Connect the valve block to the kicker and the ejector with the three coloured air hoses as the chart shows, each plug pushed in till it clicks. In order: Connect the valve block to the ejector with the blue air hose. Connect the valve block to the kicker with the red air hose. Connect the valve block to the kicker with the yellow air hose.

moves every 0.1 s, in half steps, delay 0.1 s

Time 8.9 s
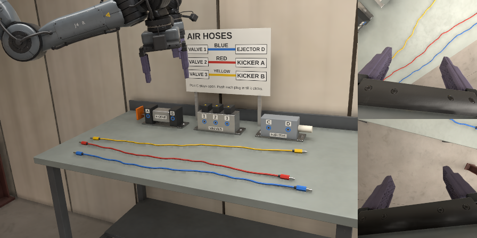C516 R488544494508599507599493492094e398512490 L496545607510599494524492403094e461431663

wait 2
Re506496492
hold
Re511492488
hold
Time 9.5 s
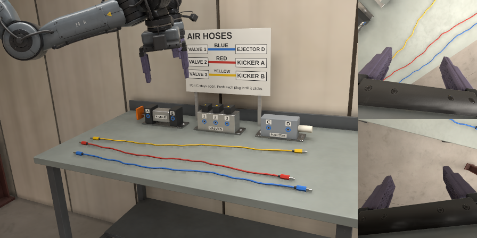C516 R488544494508599507599492492094e399512489 L496545607510599494524492403094e461431663

hold
hold
hold
B502499504
B505497510
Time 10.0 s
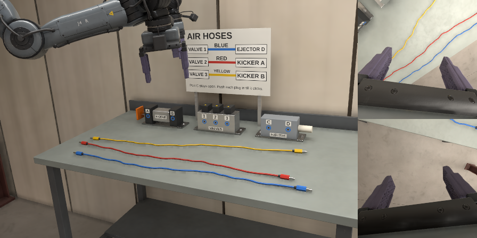C516 R488544494508599507599493492094e400511488 L496545607510599494524492403094e461431663

B508495518
B511493525
B514491531
B517489537
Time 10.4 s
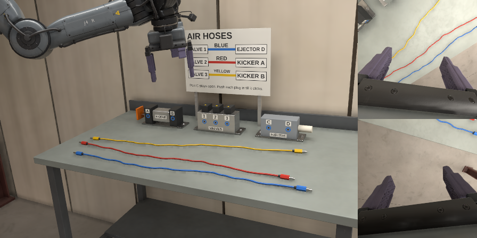C516 R493544497508599507600493497094e405511486 L495545610511599495529492405094e457431665

B520487543
B523486549
B525485555
B528484560
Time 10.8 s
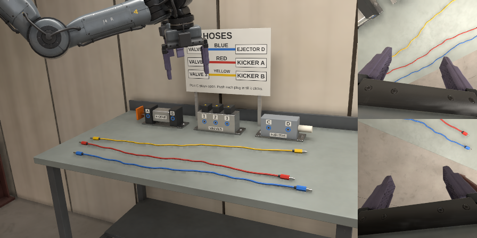C516 R504544505507599508599493510094e419511483 L492545618511599496541492409094e447431667

B530483564
B532481568
B534480572
B535480576
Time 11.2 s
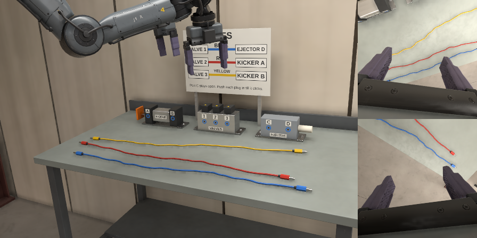C516 R519544520505599509595493529094e439511482 L485545628512599498558492419094e432431667

B536480578
B538479580
B539478581
B539478582
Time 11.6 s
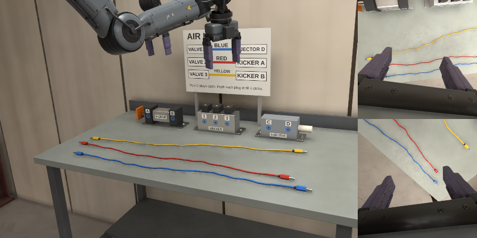C516 R532544542502599510586493551094e465511486 L474545639512599501575492435094e413431664

B538478583
B538479583
B539479582
B538479581
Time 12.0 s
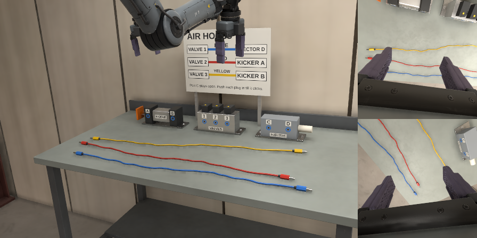C516 R541544568500599510570493571094e489511496 L460545647511599504589492456094e394431656

B537479579
B536479576
B534480573
B532481569
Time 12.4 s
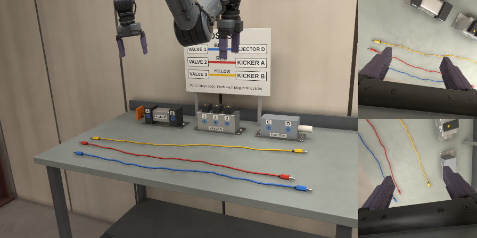C516 R543544594497599510551493586094e510511512 L445545651510599507597492479094e379431644

B530483565
B528484561
B526485556
B523486551
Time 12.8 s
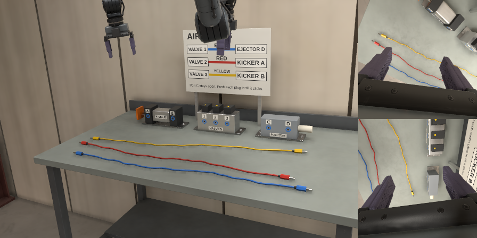C516 R539544616495599509532493594094e524511529 L432545652509599508600492499094e369431631

B521487545
B518488539
B515490532
B512493526
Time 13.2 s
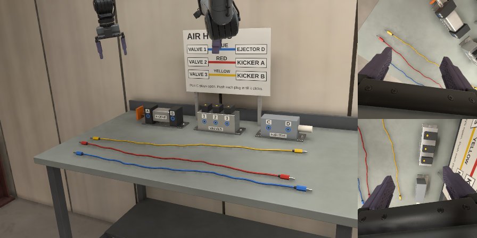C516 R534544630494599509518493598094e531511542 L423545651507599510599492513094e363431621

B509495519
B505497513
hold
hold
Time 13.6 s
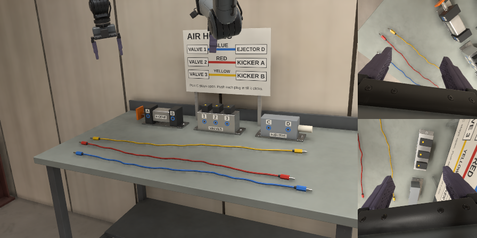C516 R531544636493599508512493599094e534511548 L419545650507599510598492520094e361431617

hold
hold
hold
R510510494500496497500 L496504501500498500500
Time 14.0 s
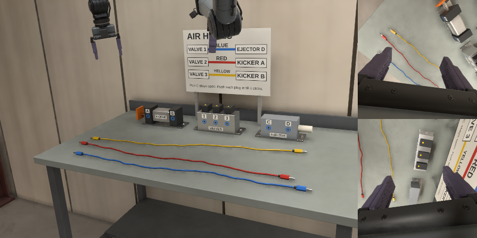C516 R531544636493599508512493599094e534511548 L419545649506599510598492520094e361431617

R524524484499490493500 L490508501503494500500
R542542468497480487500 L483518499504490502500
R558554457493472483500 L473526500506486500500
R564562448491468481500 L465534499507480502500
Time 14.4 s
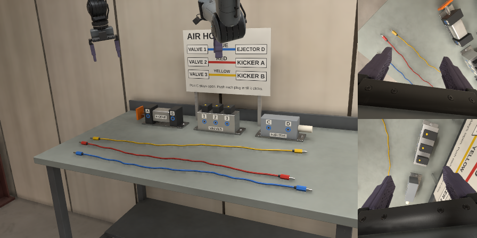C516 R538550631500600506501494600094e536514544 L416548650505599512596492525094e360433616

R563562444493464480460 L461540495507476502460
R563562439490462480460 L458542492508476503460e479534476
R562560434488462481460 L460544488508476503460e489518488
R559558434487460482500 L460544485508476503500e492514491
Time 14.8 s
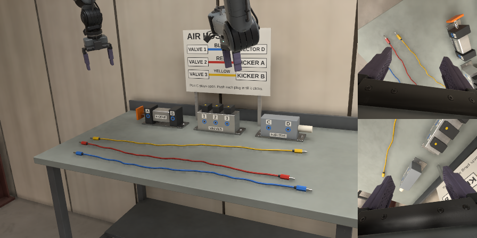C516 R552564619514599501473503596094e544519532 L407557648501598518591492541094e355440611

R555556430485458484500 L460544482507476505500e482534476
R551556425484454485460 L465546475507478505460e475554463
R551554422482454486466 L468546470507478505472e478554460
R546550419480452486500 L471544470505478506500e479550465
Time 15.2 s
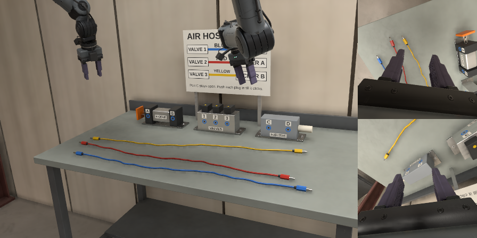C516 R564576603527596497444518581048e551522518 L399567643494597523582492556043e351448606

R542548417480450486500 L472542469505480506500e485548465
R537546416479450489500 L477544462504480504500
R532542413478450493500 L478544458502480506500
R526538412476450494500 L483540459504480507500
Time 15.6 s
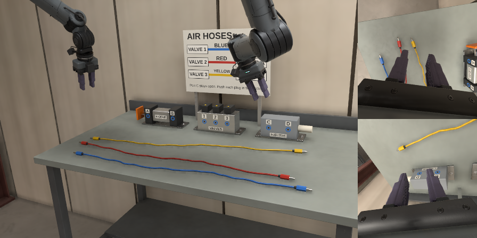C516 R573587585538592494421535550036e559523501 L393577636486596525573493568036e348459598

R522536413475448496500 L483540456504482507500
R518534412473448497500 L487538453502484506500
R517530410473450500500 L490536450502484506500
R514526410473450500500 L493536450502484506500
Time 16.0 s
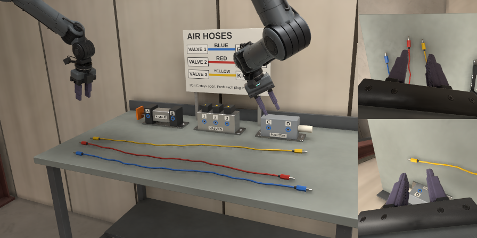C516 R578595565543590492410544508036e565519485 L390585626478595524563494578036e347469590

R508524410473450503500 L496534447501484507500
R504522408471452504500 L499532448502486509500
R501518405473452505500 L502530448502488509500
R500514404471452507500 L505528445501488507500
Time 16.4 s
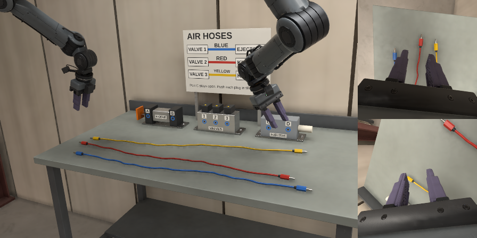C516 R580600545545589490415539465036e570513472 L389593614470593523554497584036e347478582

R497512404470452508500 L507528445501488507500
R496508405470454511500 L509524447501488507500
R496504402471454512500 L512520447501490507500
R491500403471456512500 L511516452501492504500
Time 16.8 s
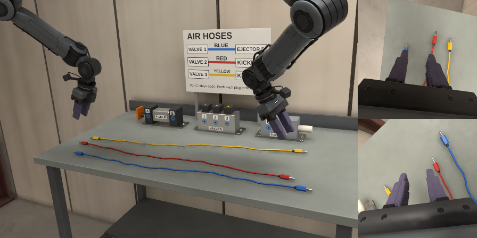C516 R579602523543589486433522429036e575504460 L391598602463591520546499589036e349485576

R491498409471460512500 L509514462501494504500
R493498432478470511500 L506508476501496504500
R495498456487480506500 L505504485
R498498480494490502500 L502502493
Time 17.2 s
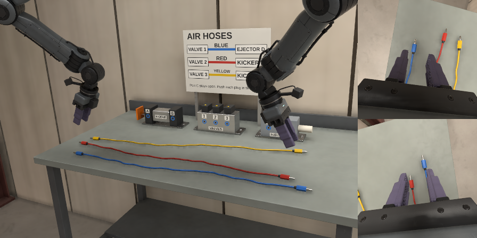C516 R578601506540590481454502411036e579495452 L393601595460589519542500591036e351489575

hold
hold
hold
R500502500
R500510500e496514498 L500510500e499512493
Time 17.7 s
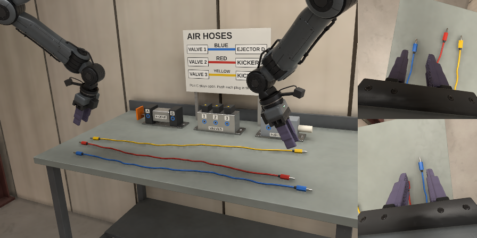C516 R578601504540590481456501410036e580493451 L393601594460589519543500591036e352489575

R500526500e496530498 L500526500e499530493
R499540499e497542500 L499540499e500542497
R500544500e499544501 L500544500e501544501
R500542500e499544501 L500542500e500542500
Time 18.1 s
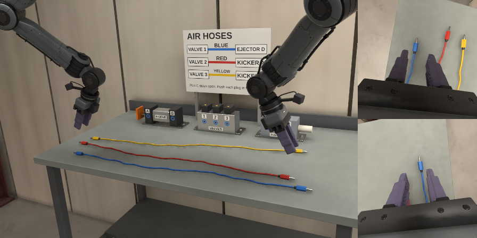C516 R578607504540590481456500410036e579499451 L393607594460589519542500591036e352495574

R500532500e500534500 L500532500e499534499
R500514500e500518500 Le500514497
Re499504501
hold
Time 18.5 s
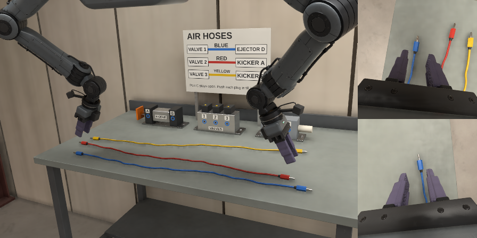C516 R578613504540590481456500410036e579506451 L393613594460589519543500591036e351501574

hold
L500502500
R501502499 L499502501
R506510495 L494510502
R512522492 L488524505
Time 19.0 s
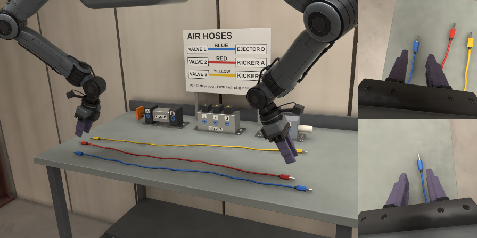C516 R578613504540590481456501410036e580506451 L393613594460589519543500591036e351501574

R519544486497500500500 L480546507
R525564480 L475566511500502500500
R519572483 L477572510
R512568489 L487568506500502500500
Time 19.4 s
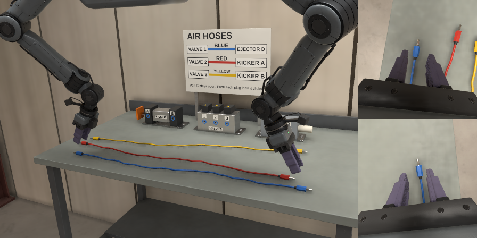C516 R582623501540589480456499410036e580508454 L389623596459589519543500590036e354504576

R504550496 L496550501
R501532499 L500532500
R500524500 L499522499
R500520500 L500518500
